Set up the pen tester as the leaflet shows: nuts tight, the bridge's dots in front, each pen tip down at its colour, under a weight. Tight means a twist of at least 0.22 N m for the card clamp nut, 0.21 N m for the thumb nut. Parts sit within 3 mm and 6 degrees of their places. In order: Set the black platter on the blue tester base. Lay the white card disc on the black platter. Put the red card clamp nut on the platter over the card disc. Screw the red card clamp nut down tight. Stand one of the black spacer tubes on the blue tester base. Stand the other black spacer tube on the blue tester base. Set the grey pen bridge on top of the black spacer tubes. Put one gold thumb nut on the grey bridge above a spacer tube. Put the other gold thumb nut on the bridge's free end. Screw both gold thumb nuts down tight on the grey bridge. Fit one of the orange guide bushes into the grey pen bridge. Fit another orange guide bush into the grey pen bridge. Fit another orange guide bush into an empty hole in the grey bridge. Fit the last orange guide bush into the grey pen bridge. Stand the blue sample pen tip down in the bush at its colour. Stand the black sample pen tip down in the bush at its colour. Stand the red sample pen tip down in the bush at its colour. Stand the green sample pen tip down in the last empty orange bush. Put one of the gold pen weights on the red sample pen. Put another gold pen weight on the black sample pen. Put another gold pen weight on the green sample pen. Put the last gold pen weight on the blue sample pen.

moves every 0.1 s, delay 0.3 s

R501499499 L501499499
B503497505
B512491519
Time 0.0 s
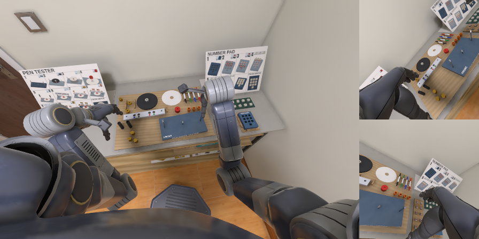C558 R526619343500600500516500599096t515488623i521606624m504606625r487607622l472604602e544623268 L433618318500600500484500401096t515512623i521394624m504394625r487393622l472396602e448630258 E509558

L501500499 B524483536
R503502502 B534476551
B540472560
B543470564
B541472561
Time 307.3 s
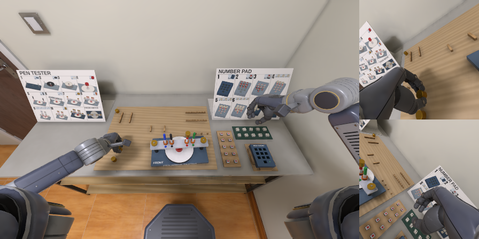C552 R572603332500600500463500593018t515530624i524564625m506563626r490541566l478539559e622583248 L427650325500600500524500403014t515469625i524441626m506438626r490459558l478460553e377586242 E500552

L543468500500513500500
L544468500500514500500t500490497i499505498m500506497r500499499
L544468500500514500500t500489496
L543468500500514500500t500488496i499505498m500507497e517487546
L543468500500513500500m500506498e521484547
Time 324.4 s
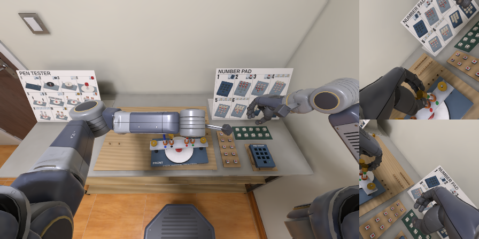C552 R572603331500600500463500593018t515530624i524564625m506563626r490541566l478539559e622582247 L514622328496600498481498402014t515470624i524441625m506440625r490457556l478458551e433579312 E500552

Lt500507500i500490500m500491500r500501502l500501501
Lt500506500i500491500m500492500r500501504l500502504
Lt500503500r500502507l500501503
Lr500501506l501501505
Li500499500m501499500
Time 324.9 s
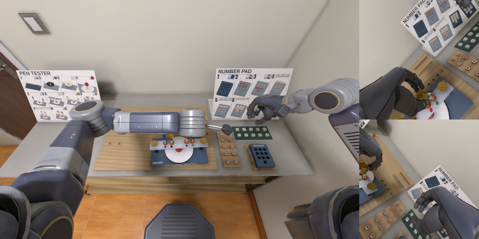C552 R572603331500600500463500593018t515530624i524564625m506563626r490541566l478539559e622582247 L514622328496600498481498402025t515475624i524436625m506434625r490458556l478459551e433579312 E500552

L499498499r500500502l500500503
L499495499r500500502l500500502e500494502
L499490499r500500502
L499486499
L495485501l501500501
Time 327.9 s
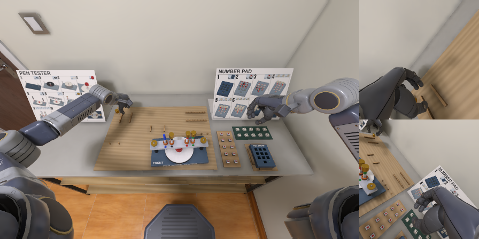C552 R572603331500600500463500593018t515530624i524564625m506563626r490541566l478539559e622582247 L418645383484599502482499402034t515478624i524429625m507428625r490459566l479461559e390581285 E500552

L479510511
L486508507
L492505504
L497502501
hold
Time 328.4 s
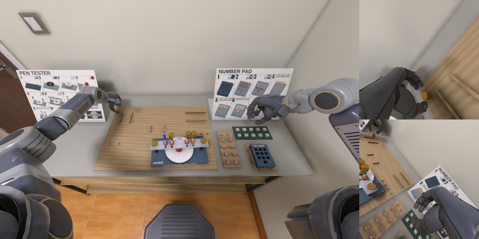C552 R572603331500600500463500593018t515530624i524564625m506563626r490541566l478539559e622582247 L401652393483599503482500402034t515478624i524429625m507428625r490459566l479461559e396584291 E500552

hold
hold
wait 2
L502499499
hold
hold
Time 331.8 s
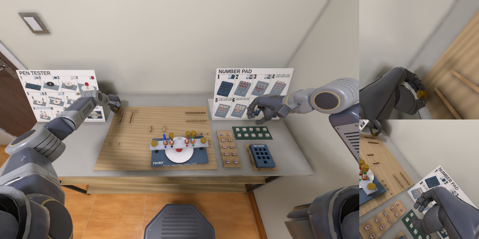C552 R572603331500600500463500593018t515530624i524564625m506563626r490541566l478539559e622582247 L399658394483599503482500402015t515469624i524440625m506438625r490460561l479460555e399586292 E500552

L535480469t500491498i499504499m500506498r500499498l500499498
L537480468t500489497i499505499
L538480468499499500500r499499499l500499499e490493489
L539481467r499499499e493493493
L539481467499499500500e496495496
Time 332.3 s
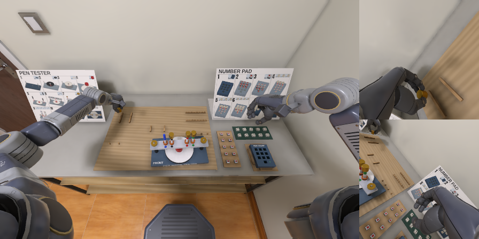C552 R572602331500600500463500593018t515530624i524564625m506563626r490541566l478539559e622582247 L412647384483598503483500402015t515469624i524440625m506438625r490459558l479459552e389582284 E500552

L539481467r500499499l500500499e498497499
L539480468500499500500e501497503
L539480468500498500500e503498506
L539480468e506496511
L539481468499499500500
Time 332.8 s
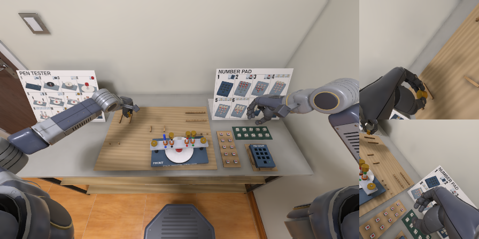C552 R572603331500600500463500593018t515530624i524564625m506563626r490541566l478539559e622582247 L430638369483598503484500401014t515469624i524441625m506438625r490458556l478458551e385579280 E500552

L539480468499499500500
L539480467499499500500
L539481467499499500500e519496525
L539481467e523494528
L537481469499499500500e528495529
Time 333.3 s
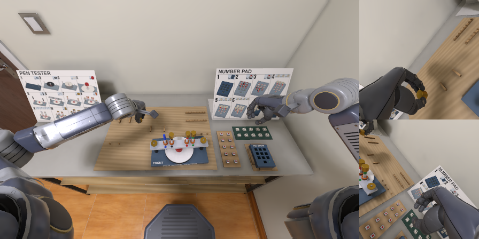C552 R572603331500600500463500593018t515530624i524564625m506563626r490541566l478539559e622582247 L453627350483598503487501401014t515469624i524441625m506438626r490457556l478458551e388578285 E500552

L534482471e531495528
L530486474
L525489478
L519493483
L512498489
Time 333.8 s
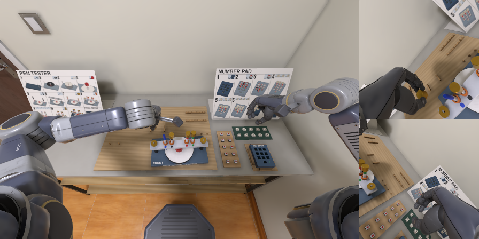C552 R572603331500600500463500593018t515530624i524564625m506563626r490541566l478539559e622582248 L472617334483598502489500401014t515469624i524441625m506438626r490457556l478458551e401576299 E500552

L506501493t499493498i499503499m500505498
hold
hold
Lt500492498l501500501
hold
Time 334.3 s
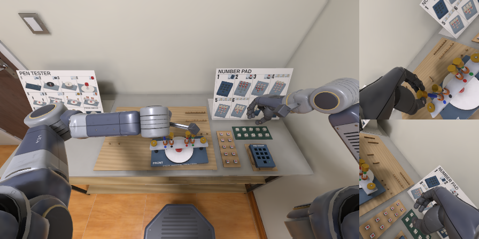C552 R572603331500600500463500593018t515530624i524564625m506563626r490541566l478539559e622582247 L483614325482598502489500401014t514469624i524441625m506438626r490457556l478458551e411576306 E500552

hold
hold
L499500499
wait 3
L499501500
L499503500501500499500
L500504500502500499500
L500505500
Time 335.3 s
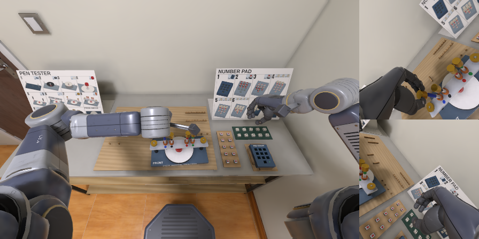C552 R572603331500600500463500593018t515530624i524564625m506563626r490541566l478539559e622582247 L483614325482598502489500401015t514469624i524441625m506438626r490457556l478458551e412576306 E500552

L500505500
L499505499
L499505499
L499505499
L499505499e499498500
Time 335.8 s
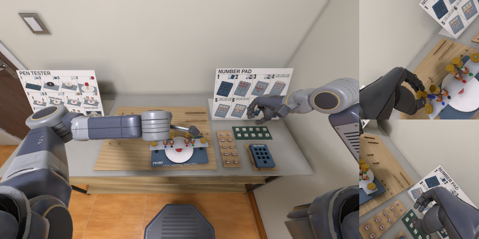C552 R572603331500600500463500593018t515530624i524564625m506563626r490541566l478539559e622582247 L483617326483599503489501401015t514469624i524441625m506438626r490457556l478458551e411578305 E500552

L499504498t501492498e499499500
L500504496e500503499
L500504496e501503499
L500504497e500501500
L499504499
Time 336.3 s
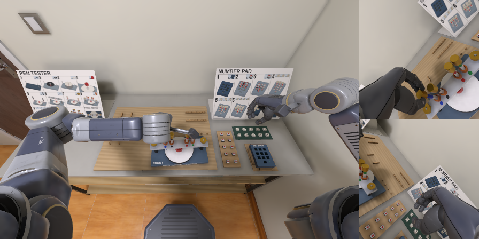C552 R572603331500600500463500593018t515530624i524564625m506563626r490541566l478539559e622582247 L483619326483599503489501401015t514469624i524441625m506438625r490457556l478458551e411578305 E500552

L499503501
L499502501
hold
hold
Lt501494499i500502499m500504499
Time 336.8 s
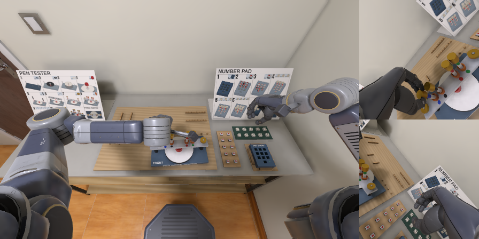C552 R572603331500600500463500593018t515530624i524564625m506563626r490541566l478539559e622582248 L483622325483599503489501401015t514469624i524441625m506438625r490457556l478458551e410579304 E500552

Lt500498500i500501500m500501500
Lt500501500i500499500m500499500
Lt500502500i500498500m500498500
Lt500503500i500496500m500497500
Lt500504500i500495500m500496500
Lt501505500i500492500m500494500r500502503l500501502
Lt501503500r500502506l501502505
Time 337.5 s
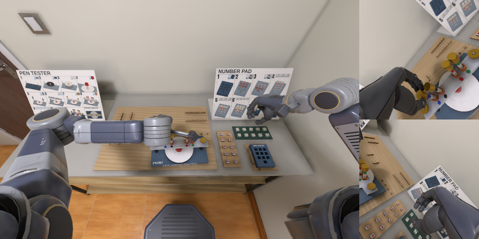C552 R572603331500600500463500593018t515530624i524564625m506563626r490541566l478539559e622582248 L483622325483599503489501401019t514471625i524439625m506436626r490457556l478458551e410579304 E500552

Li500496500r500500505l500501504
Lr500500502l500501502
L499499499r500500502l500500502
L499496499
L499492499r500500502
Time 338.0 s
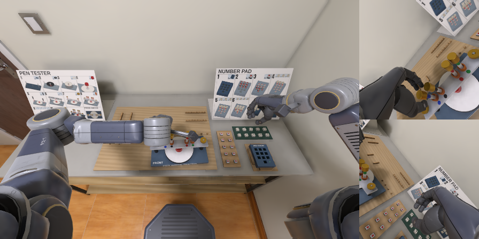C552 R572603331500600500463500593018t515530624i524564625m506563626r490541566l478539559e622582248 L483622325483599503489501401031t515476625i524431625m506430626r490458561l478460556e410579304 E500552

L499488499r500500502l500500502
L498485499
L489488500r500500502
L477493503500502499500r500501501
L462497505499505497500r500501501l501501501e451497465
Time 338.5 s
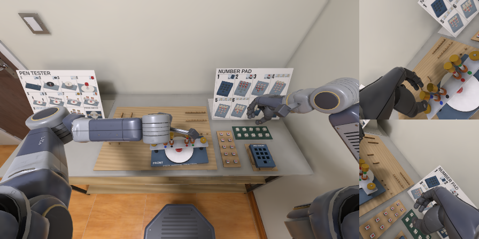C552 R572603331500600500463500593018t515530624i524564625m506563626r490541566l478539559e622582247 L483618325483599503489501401031t515476625i524431625m506430626r490459564l478460558e411578305 E500552

L451498506498508495500e438498445
L445499506498511494500e439501428
L444499506498512493500e451503421
L447499506498511493500e464501425
L451499507499509494500
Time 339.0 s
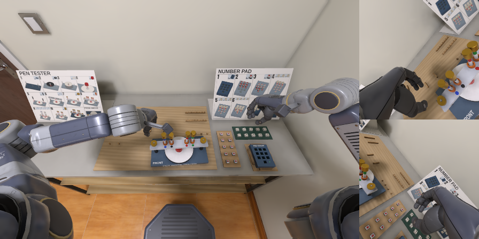C552 R572603331500600500463500593018t515530624i524564625m506563626r490541566l478539559e622582247 L465616328489599502480500402031t515476625i524431625m506430626r490460566l479461560e392577290 E500552

L458499506499507496500
L466499505499505497500
L476500503
L484500501
L492500500
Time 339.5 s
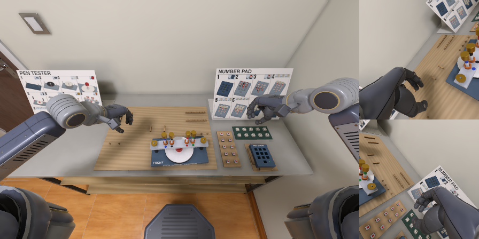C552 R572603331500600500463500593018t515530624i524564625m506563626r490541566l478539559e622582248 L440615332500600500463500407031t515476625i524431625m506430626r490460566l479461560e375577255 E500552

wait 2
L500499499
hold
R494500498t500494500i499505500m500506499
R485502497
R474505497i500504500m500504500
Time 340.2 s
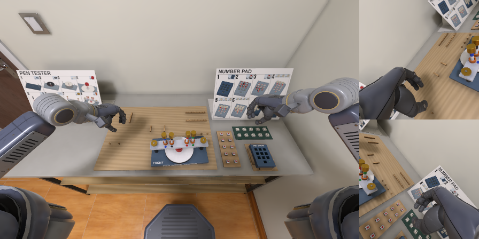C552 R572603331500600500463500593018t515530624i524564625m506563626r490541566l478539559e622582248 L434615333500600500462500408031t515476625i524431625m506430626r490460566l479461560e374578249 E500552

R463506497
R456508496e495499528
R452508496501499500500e493498533
R451508496e489499538
R450509495500499500500
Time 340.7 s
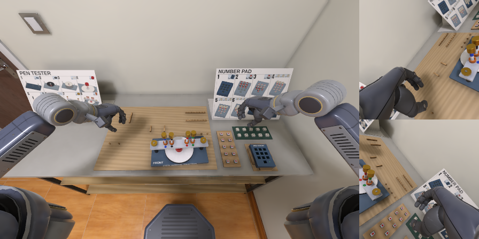C552 R561605331500600500463500593029t515525624i524569625m506569625r490541566l478539559e621583254 L434615333500600500462500408031t515476625i524431625m506430626r490460566l479461560e374578250 E500552

R450509495500498500500
R450509495
R453508495e473500542
R458507496e472499537
R464507496500499500500e473501530
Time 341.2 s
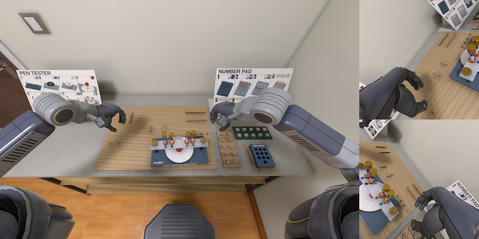C552 R535610329500600500461500592029t515525624i524569625m506569625r490541566l478539559e614583275 L434615333500600500462500408031t515476625i524431625m506430626r490460566l479461560e374577249 E500552

R470506497e476502524
R478506498e482501517
R486506498e488503509
R493504498
R498502498
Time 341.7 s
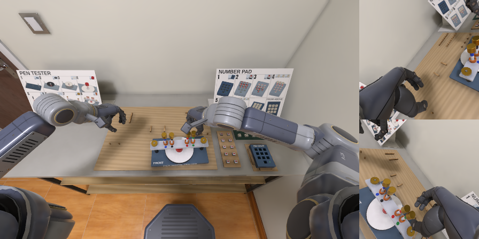C552 R514614327501600500459500591029t515525624i524569625m506569625r490541566l478539559e599583294 L434616333500600500462500408031t515476625i524431625m506430626r490460566l479461560e375578249 E500552

hold
hold
hold
hold
R500506499
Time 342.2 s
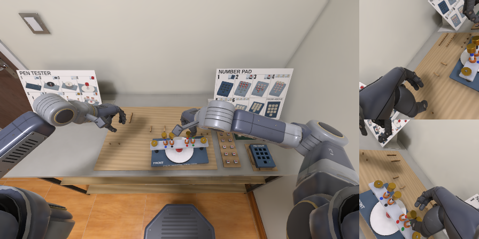C552 R509616327500600500459500591029t515525624i524569625m506569625r490541566l478539559e596584296 L434616333500600500462500408031t515476625i524431625m506430626r490460566l479461560e374578249 E500552

R500513498
R500514498
R500510499
R500505499
hold
hold
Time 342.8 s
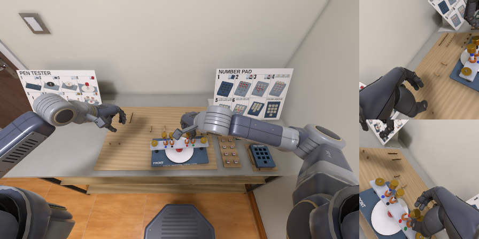C552 R508621327500600500459500591029t515525624i524569625m506569625r490541566l478539559e596587295 L434616333500600500462500408031t515476625i524431625m506430626r490460566l479461560e374578249 E500552

hold
Rt500504500i500495500m500495500
R501500499
Rt500504500i500495500m500495500
Rt500504500i500495500m500495500
R501499499i500495500m500495500
Rt500501500i500494500m500494500
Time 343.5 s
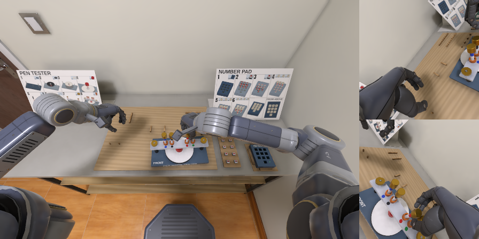C552 R508622327500600500459500591023t515527624i524565625m506565625r490541566l478539559e596587294 L434616333500600500462500408031t515476625i524431625m506430626r490460566l479461560e374578249 E500552

Rt500502499i499499499m500499499
Rt501508498i499498499m500498498r500500499l501500499
Rt501513496i499497498m500497497r500500497l501500497
Rt501512497
Ri499494498m500495498r500500497l501500497
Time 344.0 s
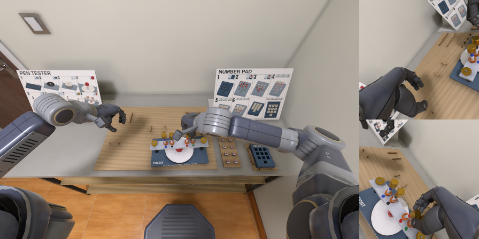C552 R508622327500600500459500591017t515528624i524560626m506560626r490541566l478539559e596587294 L434616333500600500462500408031t515476625i524431625m506430626r490460566l479461560e374578249 E500552

Rr500500497
Rl500500498
Rm499494498r500500497l500500498
hold
R499499500r499501497l500501498
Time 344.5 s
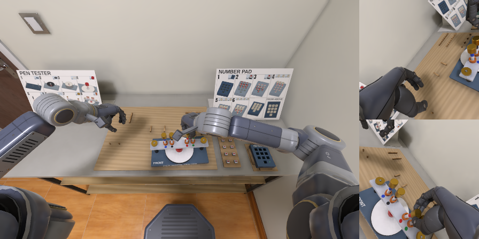C552 R508622327500600500459500591015t515531624i524560625m507561625r490541561l479540555e596587294 L434616333500600500462500408031t515476625i524431625m506430626r490460566l479461560e374578249 E500552

R496498500
R495497499
Rm500495498r500501499l500501499
R501500499
R503501500
